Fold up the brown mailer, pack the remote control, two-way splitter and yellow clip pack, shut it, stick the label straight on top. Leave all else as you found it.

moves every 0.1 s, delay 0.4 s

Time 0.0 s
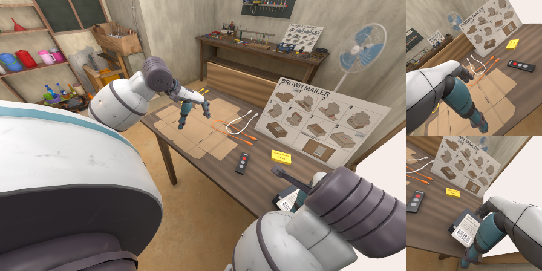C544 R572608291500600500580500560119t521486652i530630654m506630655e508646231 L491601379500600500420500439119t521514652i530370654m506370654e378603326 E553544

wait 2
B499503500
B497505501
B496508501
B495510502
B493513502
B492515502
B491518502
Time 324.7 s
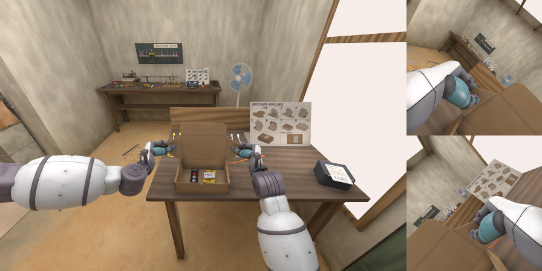C532 R539604392438522575577498564000t521551652i529568654m506570655e569659241 L461603395568522570571502430000t522452653i532435655m506432655e356551286 E500531

R498500498500503500500e492501498 L504501497500497500500e497547487
R497500498500503500500e491502499 L499501499501496500500e497550483
R497500499500504500500e490501499 L500501499501496500500e501551483
R497500499500505501500e490501499 L501500498501496500500e505551484
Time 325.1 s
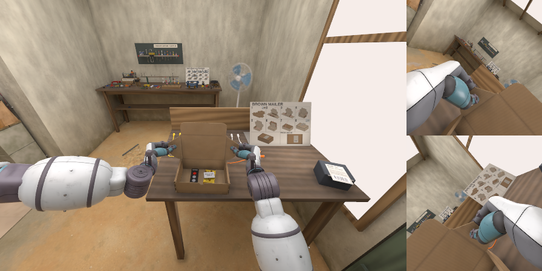C532 R539604392441522578580498560000t521551652i529568654m506570655e566660240 L462603395565522573574502433000t520451653i527435655m506432654e356558286 E500531

R497500498500505501500 L499501498500495499500e507547484
R498500498500505500500e490501498 L498501498500495499500
R498500498500505500500e493501499 L499501498501495500500
R498501498500506501500t505522491m500487493e490501499 L502501498501493500500
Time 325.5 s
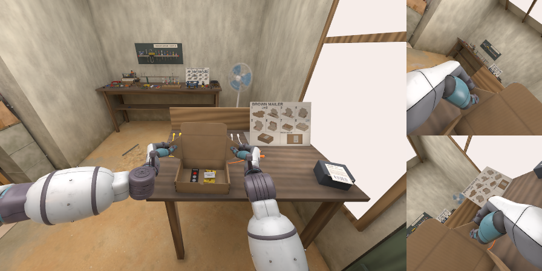C532 R538604391446522581583498556000t521551652i529568654m506570655e563660240 L462603394561523576578502437000t520451653i527435655m506432654e356579279 E500531

R496500496500509501500e483501499 L504501496500490500500
R494500495500512500500e480501499 L506501494500488500500
R493500495500513500500e481500501 L506501494500487499500
R491500495500511501500e488499503 L508501494500488499500
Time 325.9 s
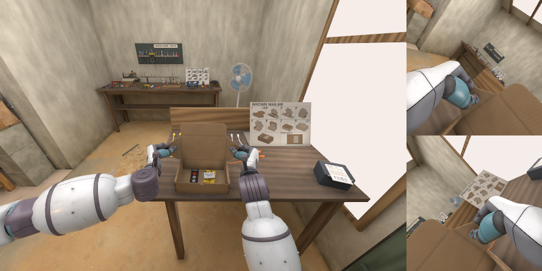C532 R537604391452521585587499549000t521551652i529568654m506570655e559661239 L462603393554522581583502444000t520452653i527435655m506432654e359587278 E500531

R488500494500506501500e502499504 L512501493
R485500494500502500500e513499505 L515501493
R484500495e518498508 L516501494
R484500498e517497510 L517500496
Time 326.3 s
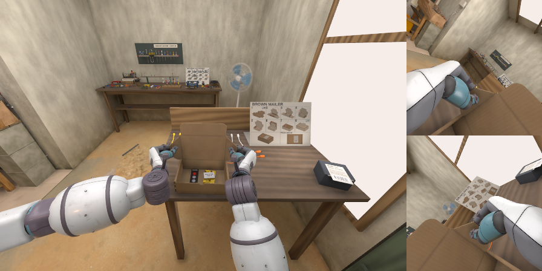C532 R536604389466521591594499535000t521551652i529568654m506570655e553661239 L463603391542522588590501457000t520451653i527435655m506432654e367593284 E500531

R485500501e512497511 L517500498
R487500502t504523491m501491495e507497509 L514501500
R490500501e504498505 L511501500t502476491i502521491m501505498e507506503
R496500501500496500500e509499502 L505501501500504500500
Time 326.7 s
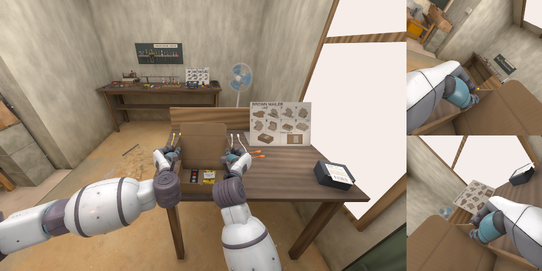C532 R530604386470521593595499531000t522550653i529568654m506568654e559660242 L468603389538521590592501461000t521452653i527434655m506434653e371596287 E500531

R505501502500491500500e527498499 L495501501500509500500t502475490i502521491m500506497
R512501502499487500500e542496497 L488501502500513500500
R514501503499486500500e547493498 L488500504500514501500
R512501505500486500500e548491500 L489499505500514501500
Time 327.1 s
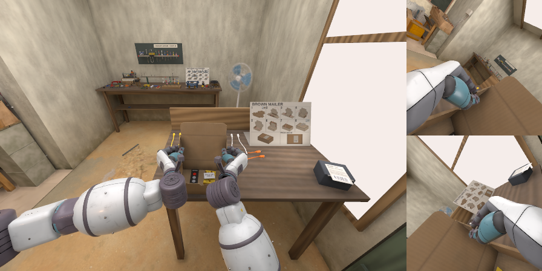C532 R528604386471521593595498530000t523549653i529570655m506569654e561659244 L471603388536522591593501463000t522453653i528432656m506434654e373597287 E500531

R512501506500487500500t502523491 L489499506500514500500
R511500505500489500500 L490500505500511500500
R506500503 L494499503
R502500501499498500500 L498500501501502500500
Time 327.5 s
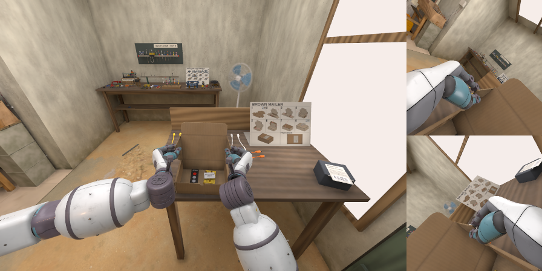C532 R533604387457521588590498544000t523550653i529568654m506567653e579657244 L467604390550522584586502449000t525452653i535435655m505435653e362590280 E500531

hold
Lt500475490i493520491m501507497
hold
hold
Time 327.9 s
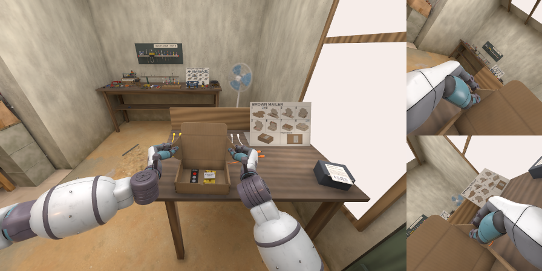C532 R535604388446521582583498555000t522550653i529567654m506568653e589654244 L464604391560522577579502438000t525452653i535435655m505434653e357586275 E500531

L501499500i489521490
Rt501513496i500491497m500495498 Lt499485495i490516492m500503498
Rt500501500i500499500m500499500 Lt501499500i501502500m500501500
Rt500499500i500501500m500501500 Lt503501500i506500500m500500499
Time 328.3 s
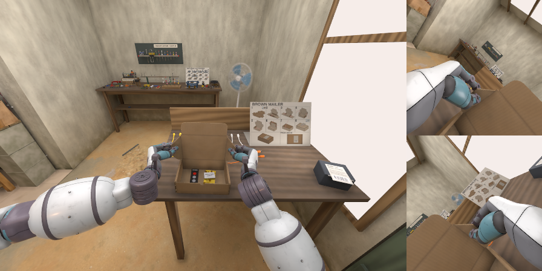C532 R535604388446522581583498555000t522550653i529567654m506568653e589654244 L464604391560522577579501438000t526453653i540437655m506435653e357586275 E500531

Lt502501500m500499500
Rt500500499i500500499m500501499 Li503497500
Rt500499500i500501500 Lt501500499i502498499m500498500
Rt500496500i500504500m500504500 Lt498502499i499489500m500494501
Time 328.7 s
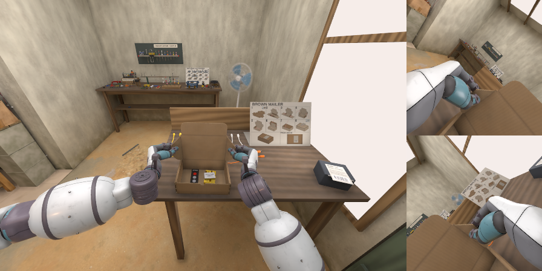C532 R535604388446522581583498555000t522549653i529569655m506568654e589654244 L464604391560522577579502438000t525454654i537435656m506434654e357587275 E500531

Rt500489500i500509500m500510501 Lt497507499i493490497m500491501
R500500500t499488500i500511500m500510500 Lt496510500i491483498m500488501
Rt499488500i500511500m500512500 Lt498510500i496488500m500488501
Rt500491500i500508500m500509500 Lt499509500i497489501m500489500
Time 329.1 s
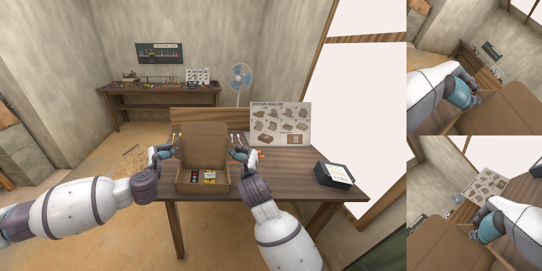C532 R535604388446522581583499555004t522547653i529571655m506571653e589654244 L464604391560522577579502438004t525457653i539433655m506431653e357587275 E500531

Rt500494500m500505501 Lt499505500i499495501m500494500
hold
Li499500500
hold
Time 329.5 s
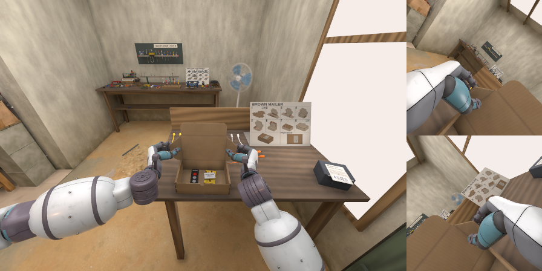C532 R535604388446522581583499555031t521533653i529584654m506585654e589654244 L464604391560522577579502438031t522468653i532416654m506416655e357587275 E500531

hold
R503500497 L497501498501501499500
R510500490500499500500 L491502493504501497500
R515500483 L487502488506502495500
R517501481500498500500e523497480 L485502486507502494500
